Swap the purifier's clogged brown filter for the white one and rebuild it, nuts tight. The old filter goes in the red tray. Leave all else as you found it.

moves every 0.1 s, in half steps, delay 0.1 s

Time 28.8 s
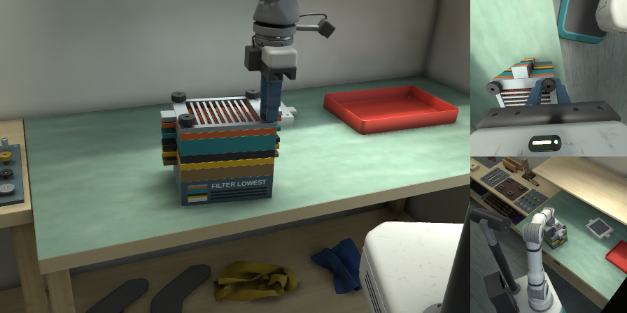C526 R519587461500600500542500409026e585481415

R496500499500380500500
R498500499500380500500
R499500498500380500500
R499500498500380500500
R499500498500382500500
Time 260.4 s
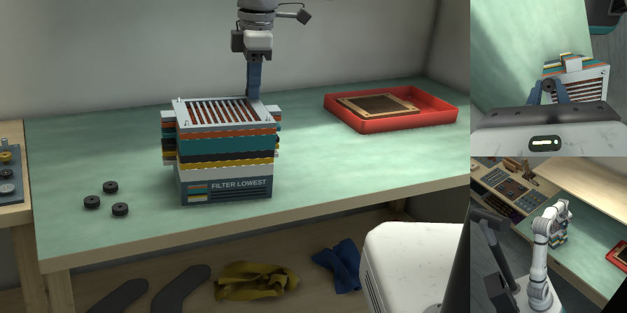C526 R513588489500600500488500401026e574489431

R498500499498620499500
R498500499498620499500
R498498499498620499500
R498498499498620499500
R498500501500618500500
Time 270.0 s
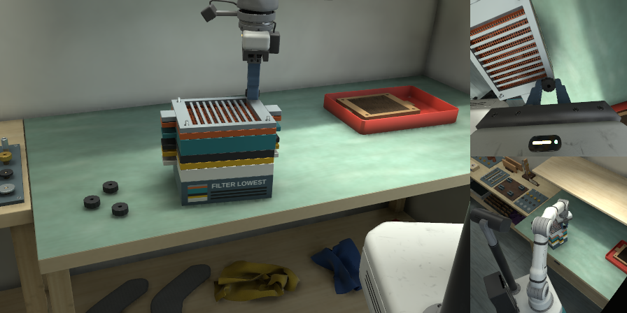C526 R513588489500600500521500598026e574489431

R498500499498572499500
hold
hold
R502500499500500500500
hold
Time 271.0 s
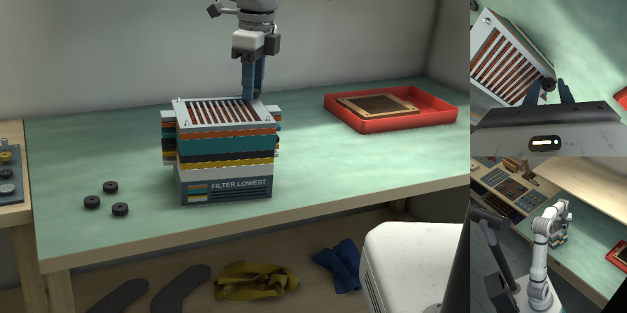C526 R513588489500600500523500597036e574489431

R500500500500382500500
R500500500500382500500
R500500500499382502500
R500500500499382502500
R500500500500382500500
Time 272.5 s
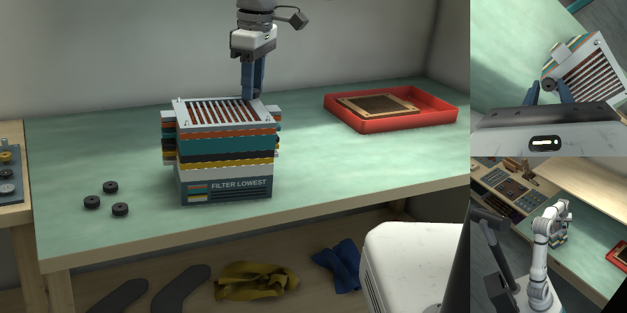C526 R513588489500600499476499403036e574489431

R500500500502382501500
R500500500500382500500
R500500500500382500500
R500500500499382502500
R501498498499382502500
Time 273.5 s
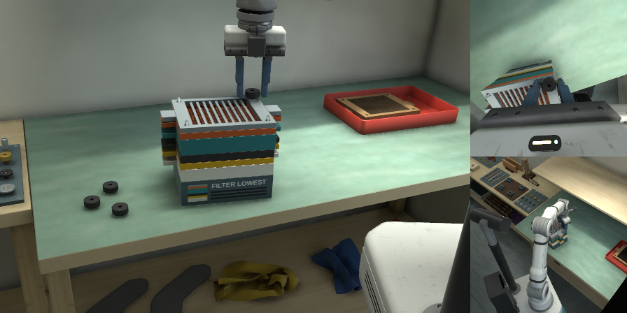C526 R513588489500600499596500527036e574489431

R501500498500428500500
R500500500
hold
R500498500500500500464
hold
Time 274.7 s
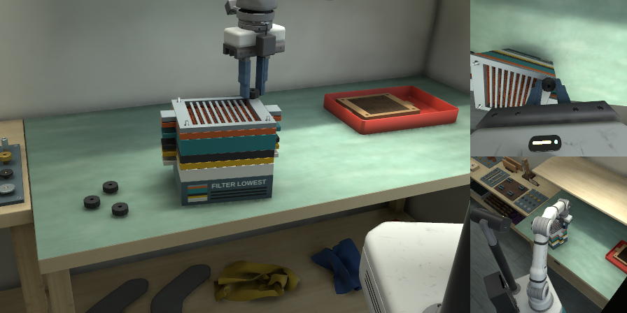C526 R513588489500600499583500556026e574489431

R500500500500584500500
R498500499500606500500
R498500499500608500500
R498500499501608498500
R498500499501606498500
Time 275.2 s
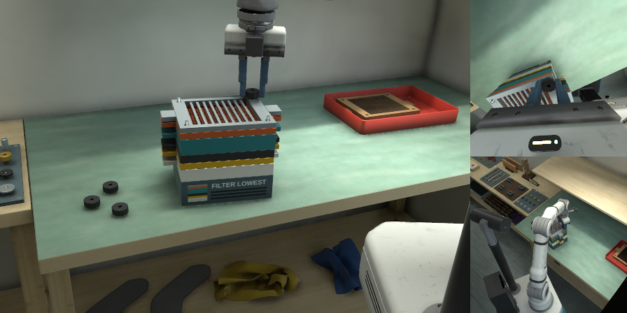C526 R513588489500600500597500474026e574489431

R498500499501606498500
R498500499499608498500
R498500499499608498500
R498500499499606498500
R498500499498606499500
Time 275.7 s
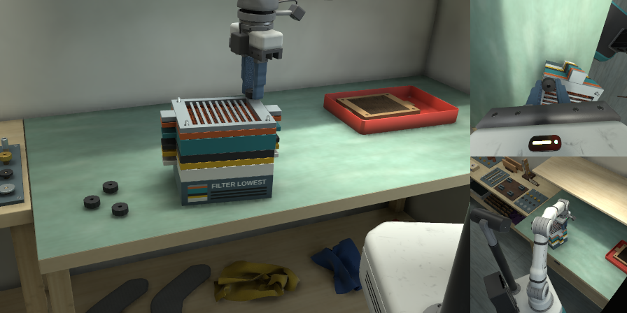C526 R513588489500600500536500407026e574489431

R498500499498608499500
R498500499498608499500
R498500499498606499500
R498500499498606499500
R498500499498608499500
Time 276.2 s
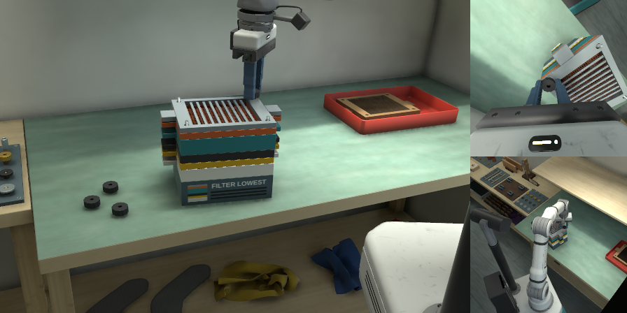C526 R513588489500600500445500416026e574489431

R498500499498608499500
R498500499498608499500
R498500499498606499500
R498500499498604499500
R498500499498592499500
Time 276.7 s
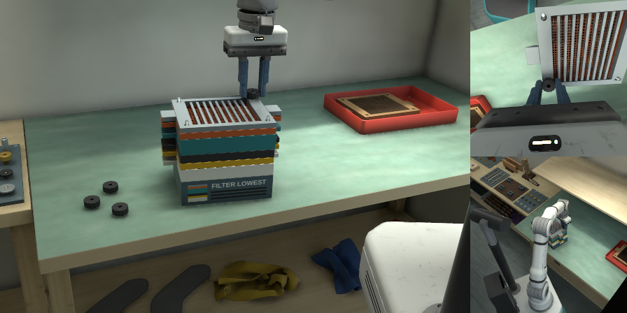C526 R513588489500600500400500495026e574489431

R498500499498578499500
R500500500498568499500
R500500500500566500500
R500500500500566500500
R500500500498566499500
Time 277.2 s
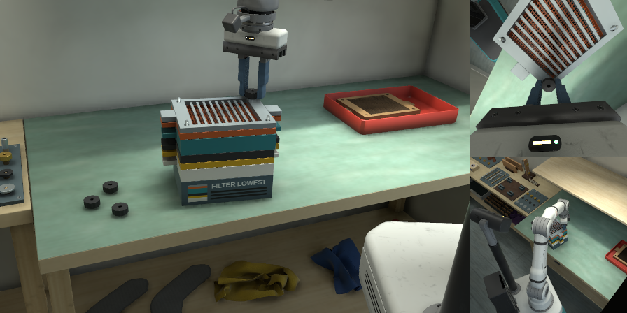C526 R513588489499600500416499555026e574489431

R500500500498566499500
R500500500501568498500
R500500500501568498500
R500500500498568499500
R500500500498568499500
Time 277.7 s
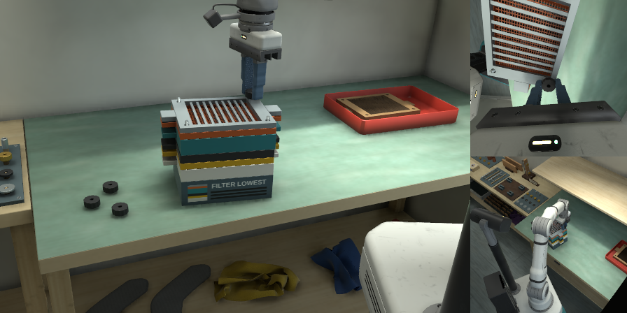C526 R513588489500600500460500592026e574489431

R500500500500564500500
R500500500500542500500
hold
hold
hold
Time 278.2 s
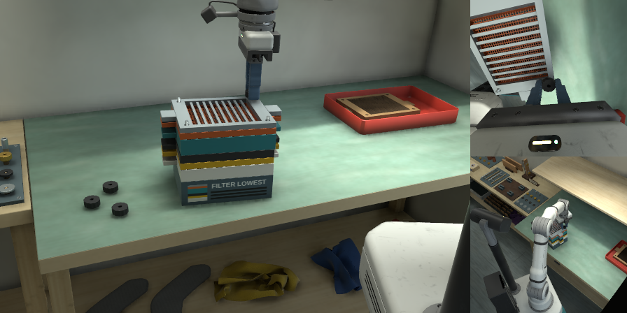C526 R513588489500600500488500599026e574489431

R500500500500502500516
hold
hold
R500500500500502500500
hold
hold
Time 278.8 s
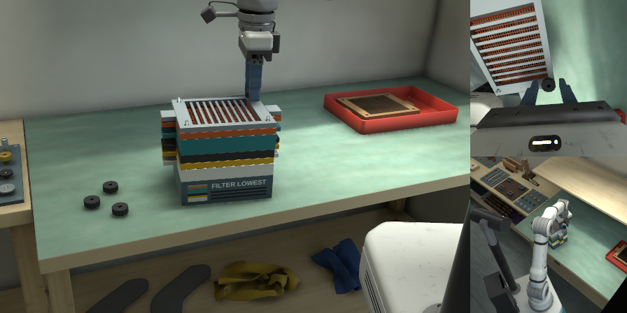C526 R513588489500600500489500599042e574489431

R496486499500498500500
R491462496500496500500
R476452490500486500500
R455464482500474500500
R440482478500464500500
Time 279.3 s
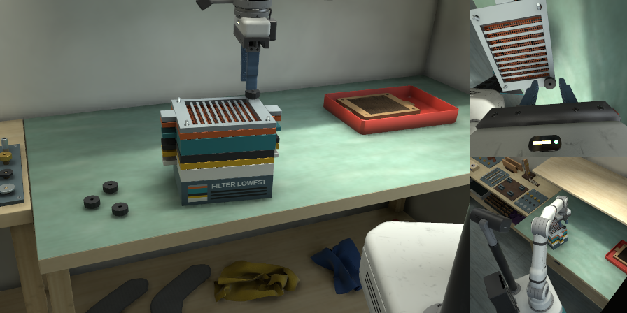C526 R508580487500600500479500598042e573489429

R434490476500460500500
R434492476500460500500
R432494476500462500500
R432498476500462500500
R434498474500460500500
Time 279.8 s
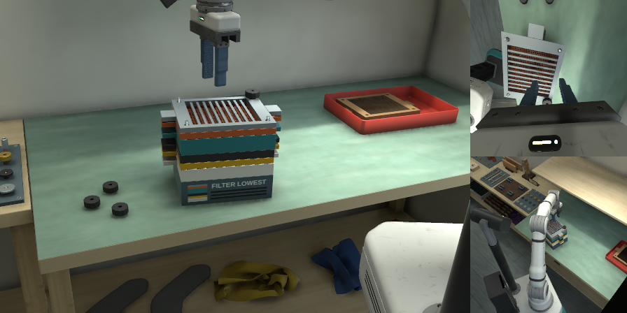C526 R491579481500600500447500585042e564494429

R436502475500460500500
R434504476499462502500
R434508476499462502500
R436510477500462500500
R438514477500460500500
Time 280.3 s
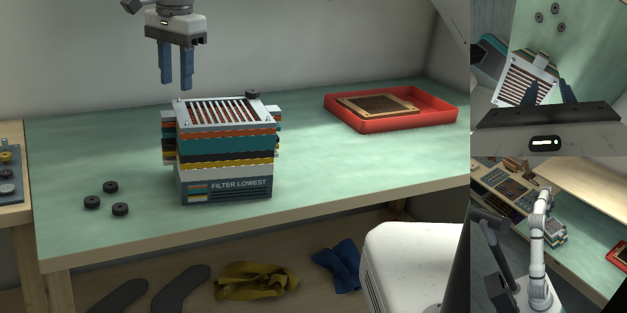C526 R474580475500600500421500561042e553501430

R442520478500460500500
R447526480499462502500
R451532481499462502500
R455538482499462502500
R459546481500460500500
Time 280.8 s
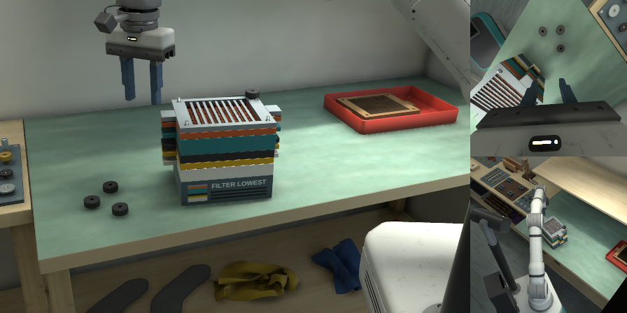C526 R461587470500600500405500530042e542510430

R467552485500462500500
R471558486500462500500
R474562487500462500500
R474564487499460502500
R476564488499460502500
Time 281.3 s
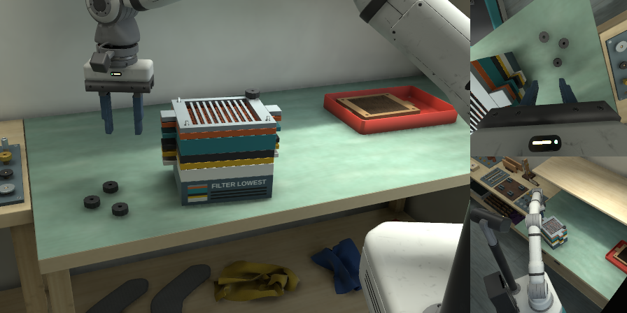C526 R453602466500600500400500496042e535518430

R474564487500462500500
R477564486500464500500
R478560488500466500500
R486552492500472500500
R489544495499482502500
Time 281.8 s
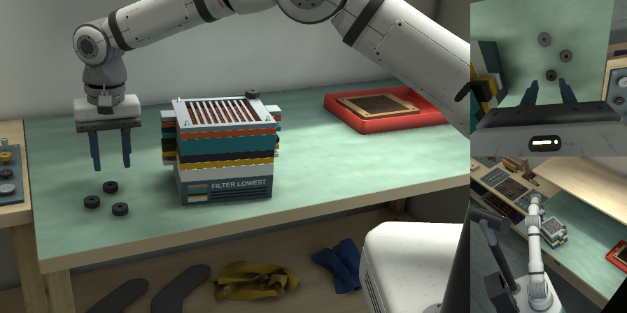C526 R447618463500600500406500465042e528528430

R495532497499492502500
hold
hold
hold
R500512500
R499522502
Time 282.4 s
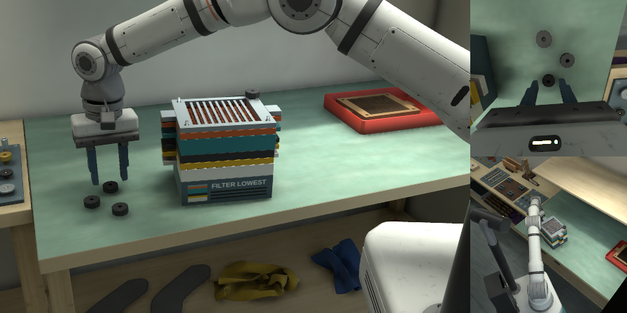C526 R447622463500600500408500462042e527530430

R499528502
R499520502
R500510500
hold
hold
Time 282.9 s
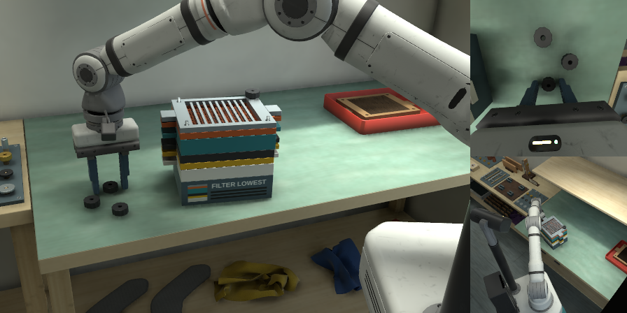C526 R446627463500600500407500462042e526532430

R500500500500500500476
hold
hold
hold
hold
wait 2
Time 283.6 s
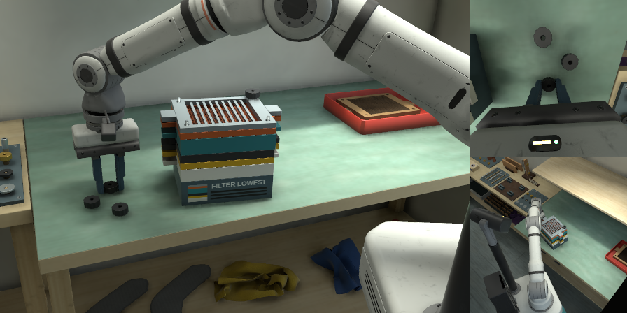C526 R446627463500600500407500462026e526532430

hold
R504472501500494500500
R510446503500486500500
R516434508500474500500
R524444510501466498500
R526450513501460498500
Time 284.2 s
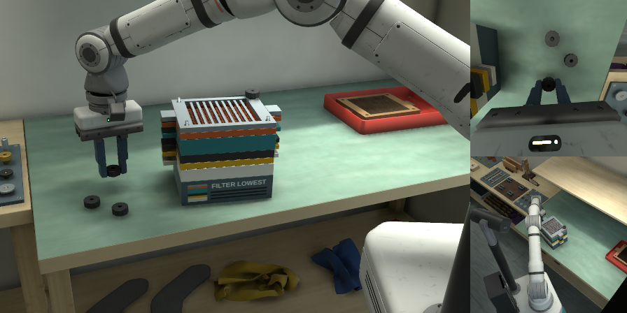C526 R449616464500600500415500447026e530525430

R527448513500458500500
R527448513500458500500
R526450513500460500500
R526450513500460500500
R526450513500460500500
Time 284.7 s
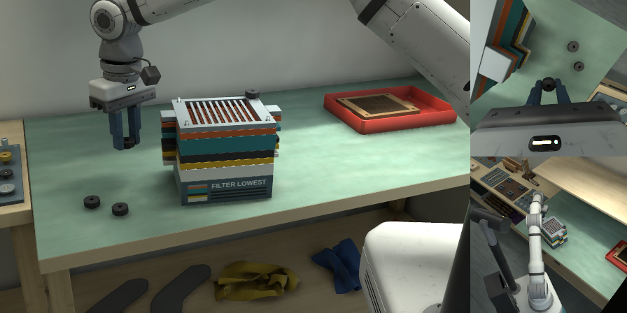C526 R456603468500600500440500420026e537516430

R526448513500460500500
R526450511500460500500
R526450511500460500500
R527450513500460500500
R527450515500460500500
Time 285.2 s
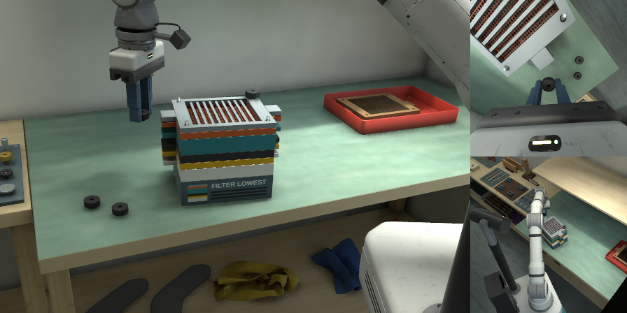C526 R463590471499600500472500404026e544509430

R529454516501458498500
R530456518501458498500
R532458521500460500500
R535458524500460500500
R535462524500460500500
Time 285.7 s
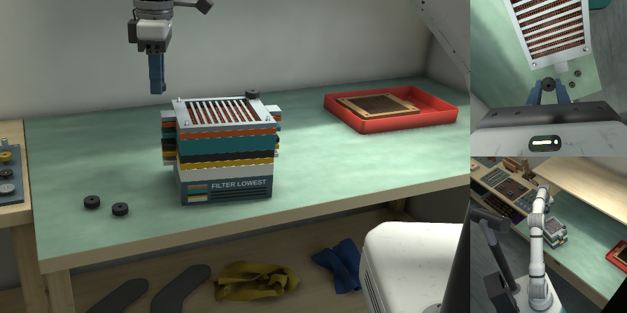C526 R471579476500600500508500400026e550503430

R533470525500462500500
R530480527500466500500
R524498521500474500500
R515512514500484500500
R506514508
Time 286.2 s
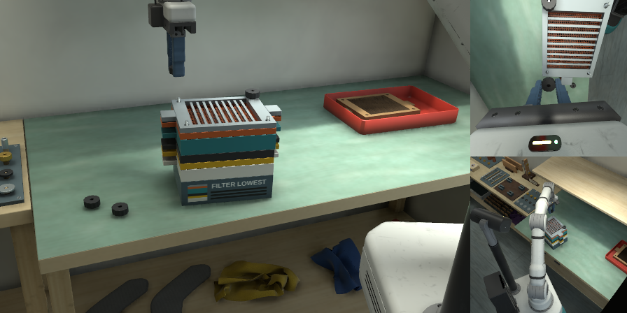C526 R478576481500600500534500406026e555500432

hold
hold
hold
R501522498
R499544498
R498550499
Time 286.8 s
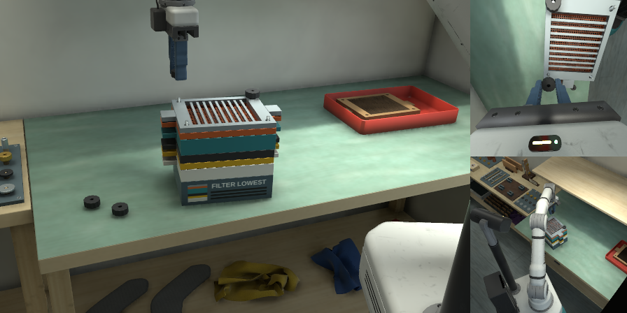C526 R478579482500600500534500406026e554501433

R498536499
R500524500
R500518500500506500500
R500512500500542500500
R500504500500580500500
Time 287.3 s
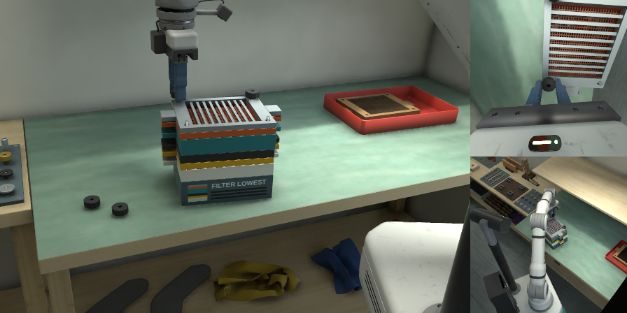C526 R478587482500600500531500405026e553502433

R500502500500604500500
R500502500500608500500
R501502498500610500500
R501502498501610498500
R501502498501610498500
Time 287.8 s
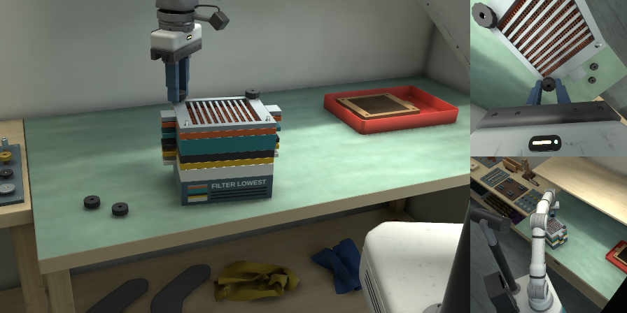C526 R478587482500600500444500417026e553502433

R501502498500608500500
R501502498500610500500
R501502498498610499500
R499502498498610499500
R499502498499608498500
